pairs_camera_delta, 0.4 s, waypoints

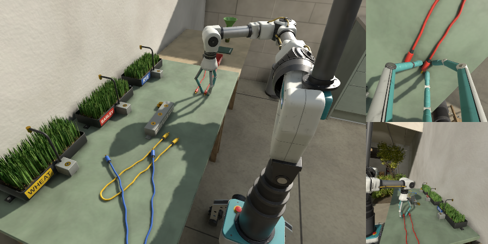R 129 -165 1213, -1 76 65, 95 21 -22, 30, tips 0 -21 199, 19 11 199, -19 11 199. Base. Camera 666, 2 -76 -65

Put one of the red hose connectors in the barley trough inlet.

position x=+0 y=+0 z=+3 rotation rx=-0.2 ry=-0.2 rz=+0.2 grip=-12 thumb thumb_x=+0 thumb_y=+6 thumb_z=+0 index index_x=-6 index_y=-4 index_z=+0 middle middle_x=+6 middle_y=-4 middle_z=+0 | base forward=+0 left=+1 turn_left=+0.0
